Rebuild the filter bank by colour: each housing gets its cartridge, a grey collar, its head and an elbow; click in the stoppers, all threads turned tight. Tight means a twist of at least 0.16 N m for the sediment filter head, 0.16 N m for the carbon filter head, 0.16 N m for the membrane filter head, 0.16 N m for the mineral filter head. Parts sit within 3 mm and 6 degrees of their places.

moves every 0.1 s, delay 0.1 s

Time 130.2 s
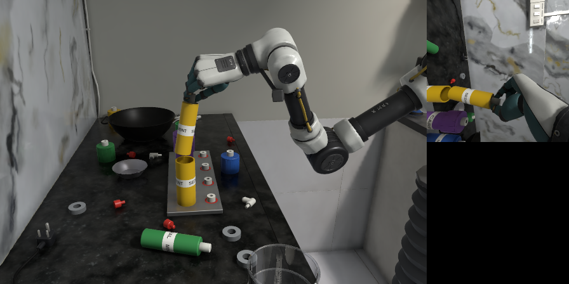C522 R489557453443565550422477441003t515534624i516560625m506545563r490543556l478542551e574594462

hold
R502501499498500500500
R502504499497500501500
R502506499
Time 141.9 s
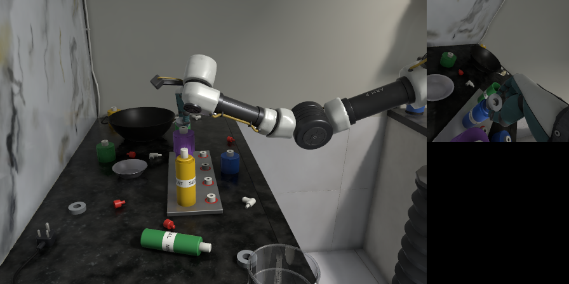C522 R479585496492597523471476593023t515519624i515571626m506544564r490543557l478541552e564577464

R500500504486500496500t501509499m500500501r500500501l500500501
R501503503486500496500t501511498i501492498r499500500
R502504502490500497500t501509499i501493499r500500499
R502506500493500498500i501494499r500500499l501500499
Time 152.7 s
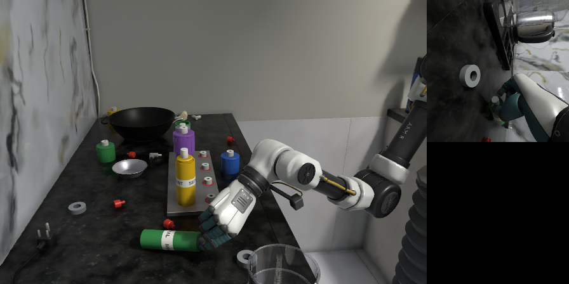C522 R499620402435574515478500402003t515534623i516560625m507545563r490543556l478542551e601614443

R501496500
R501488500
R501477501499501501500
R500463506497504501500
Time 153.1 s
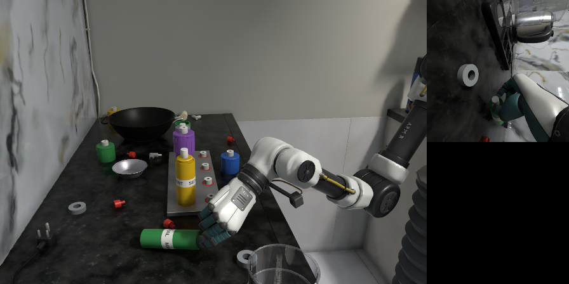C522 R498617402434574515478500402003t515535623i516560625m507545563r490543556l478542551e600614443

R499452513494508503500
R497443524489513505500
R496442533484518506500
R494441539481522507500
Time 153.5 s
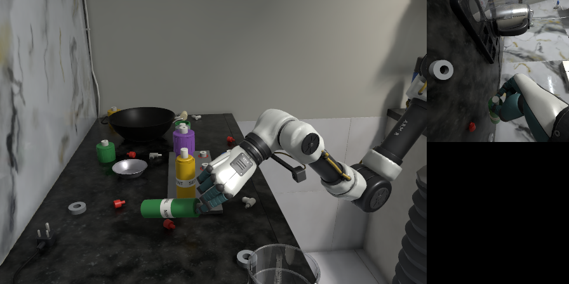C522 R497599409434573515466488407003t516534624i516560625m507545563r490543556l478542551e596611445

R494442540480524508500
R494447540481523508500
R494452540481523508500
R494457540481523508500
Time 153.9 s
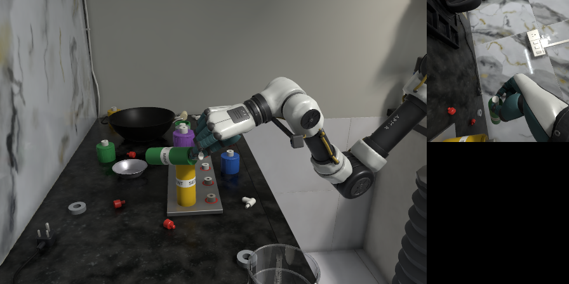C522 R494578425432571517442461429003t516534624i516560625m507545563r490543556l478542551e590609457

R494460539481523508500
R494463539482523508500
R494466539482523508500
R495469538482523508500
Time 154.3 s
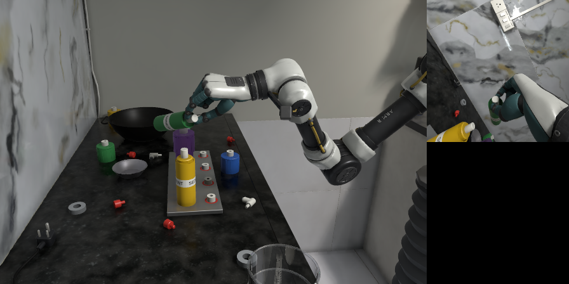C522 R490563441431570520429440463003t516534624i516560625m507545563r490543556l478542551e585604466

R495471538482523508500
R494474538482523508500
R494476538482523508500
R494479538481523507500
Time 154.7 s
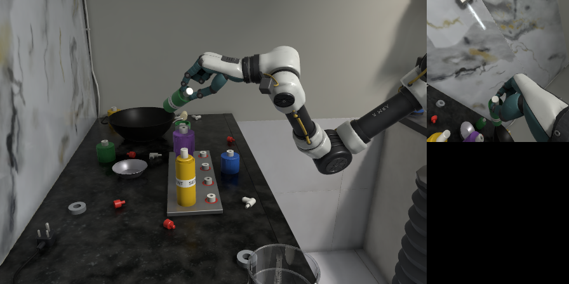C522 R487552457431568523430428503003t517534624i516560625m507545563r490543556l478542551e580599472

R494480539481523507500
R494483539482522508500
R494486539482523508500t502534483
R494488538482523507500
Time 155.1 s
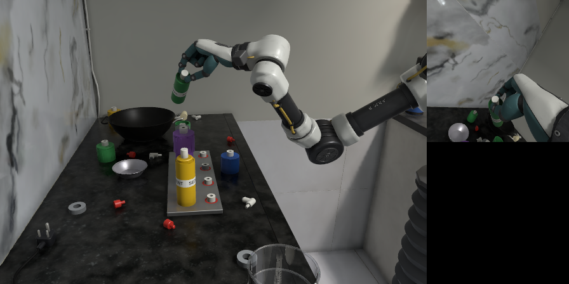C522 R484546473432568526444428542003t517534624i516560625m507545563r490543556l478542551e575593475

R494490538482523507500
R494493538481523508500
R495496539481522508500
R495499539482522507500
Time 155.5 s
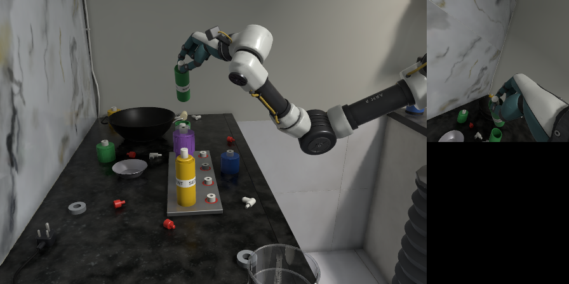C522 R480543488434569529469440574003t516535624i516560625m507545563r490543556l478542551e570586475

R495503539482523507500
R494507538482523507500
R494511538482522508500
R495517536483521507500
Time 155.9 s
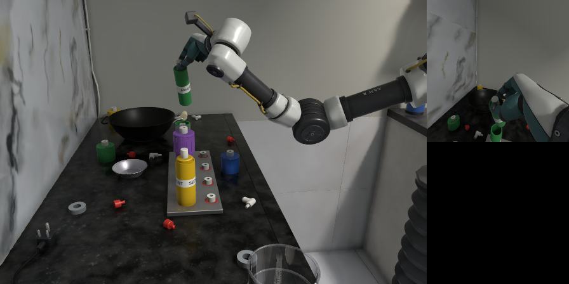C522 R477546504437571531499460592003t516535624i516560625m507545563r490543556l478542551e566578475

R496522531485518506500
R498522519491512504500
R500519508496505502500
R502511501499501500500
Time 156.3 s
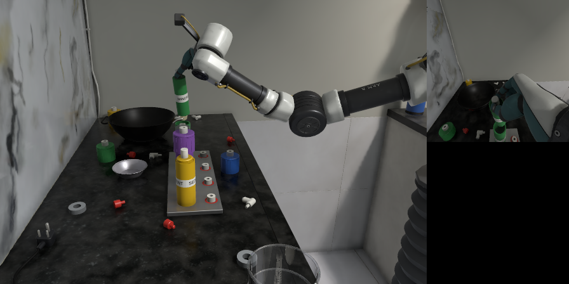C522 R475555515439572531522477595003t516535623i516560625m507545563r490543556l478542551e564573477

hold
hold
hold
hold
hold
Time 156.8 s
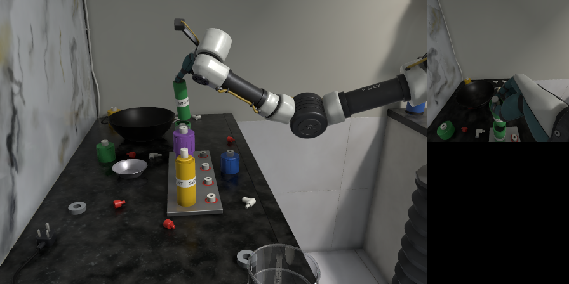C522 R475557515439573531522478595003t516535623i516560625m507545563r490543556l478542551e565575477

R502498499
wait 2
R503500498503500501500
R503502497506499502500
R503503497507499503500
R502503498507499503500
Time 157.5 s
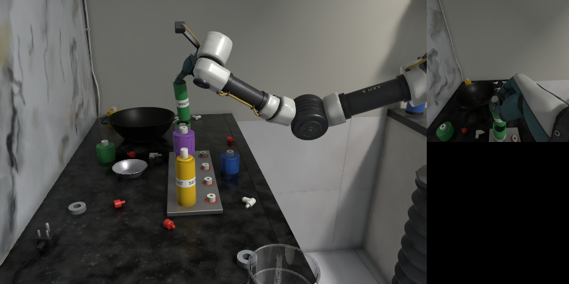C522 R475558515438571533522474594003t516535623i516560625m507545563r490543556l478542551e566577478

R502504499
R501505498
R501503496
R500501493
